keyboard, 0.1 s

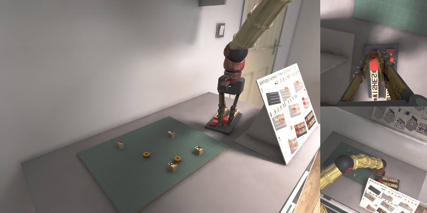R 279 379 732, 0 100 0, -83 0 56, 24. Base. Camera 445, 0 40 91, 100 1 0

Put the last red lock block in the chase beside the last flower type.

> x6
